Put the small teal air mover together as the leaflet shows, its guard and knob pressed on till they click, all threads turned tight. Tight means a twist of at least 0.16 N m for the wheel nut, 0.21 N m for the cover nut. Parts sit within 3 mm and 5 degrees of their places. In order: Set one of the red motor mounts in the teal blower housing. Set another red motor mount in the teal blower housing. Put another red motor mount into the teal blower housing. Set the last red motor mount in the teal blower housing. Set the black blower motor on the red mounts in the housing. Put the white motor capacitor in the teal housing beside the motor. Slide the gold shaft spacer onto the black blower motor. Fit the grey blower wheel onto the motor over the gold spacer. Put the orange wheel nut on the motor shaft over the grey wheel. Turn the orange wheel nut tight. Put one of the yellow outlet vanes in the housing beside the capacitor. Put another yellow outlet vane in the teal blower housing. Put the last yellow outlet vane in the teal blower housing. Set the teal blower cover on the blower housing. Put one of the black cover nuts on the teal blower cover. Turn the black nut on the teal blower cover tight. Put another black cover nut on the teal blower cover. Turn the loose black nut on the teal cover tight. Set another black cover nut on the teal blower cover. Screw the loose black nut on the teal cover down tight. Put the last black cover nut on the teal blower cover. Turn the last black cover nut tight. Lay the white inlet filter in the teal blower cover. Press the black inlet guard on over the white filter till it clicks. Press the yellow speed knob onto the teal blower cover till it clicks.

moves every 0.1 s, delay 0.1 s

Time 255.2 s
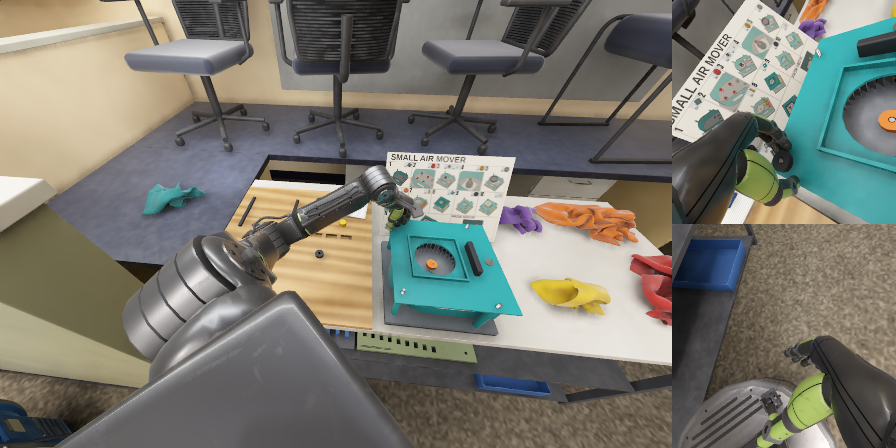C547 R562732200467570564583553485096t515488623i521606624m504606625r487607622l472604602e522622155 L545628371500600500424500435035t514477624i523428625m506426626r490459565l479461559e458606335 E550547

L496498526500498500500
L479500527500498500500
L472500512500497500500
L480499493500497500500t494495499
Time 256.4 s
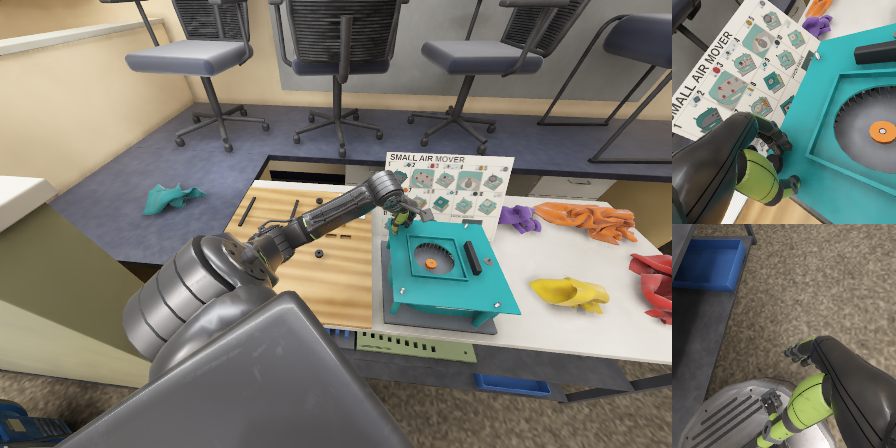C547 R562732200467569564583553485096t515488623i521606624m504606625r487607622l472604602e522622156 L546628370500600500429500429033t515477624i523429625m506429625r490459565l479461559e461608335 E550547

L500500500
L500500501
hold
hold
L500500502
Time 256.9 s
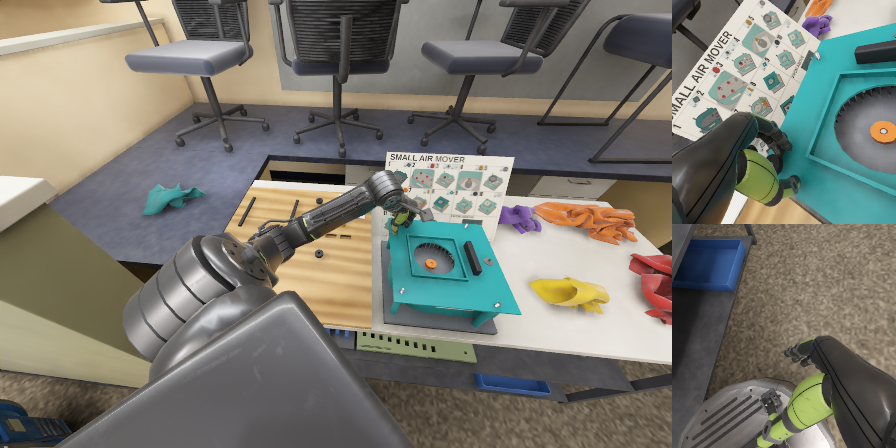C547 R562732200467569564583553485096t515488623i521606624m504606625r487607622l472604602e522622156 L546628370500600500429500429032t515477624i523429625m506429625r490459565l479461559e460607335 E550547

L505500510
L508500519
L496499526
L480499527
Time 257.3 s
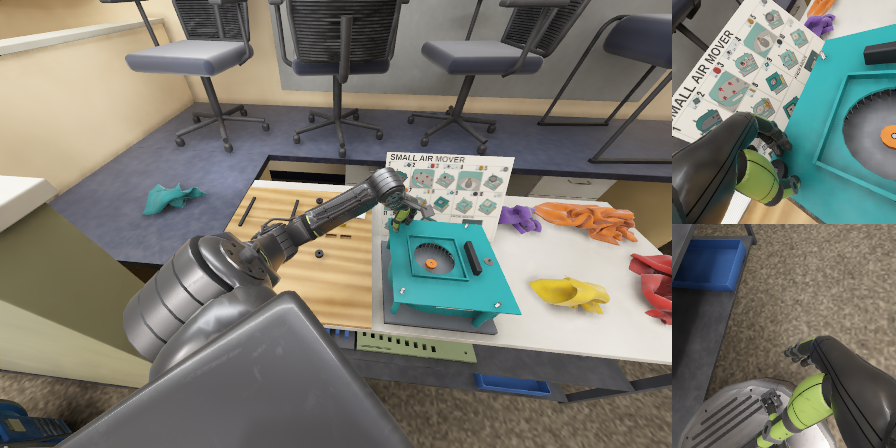C547 R562732200467569564583553485096t515488623i521606624m504606625r487607622l472604602e522622156 L547628373500600500429500429032t515477624i523429625m506429625r490459565l479461559e463607336 E550547

L472499513t496498500
L478499494t494494499
L502500474
L524499469t500499500
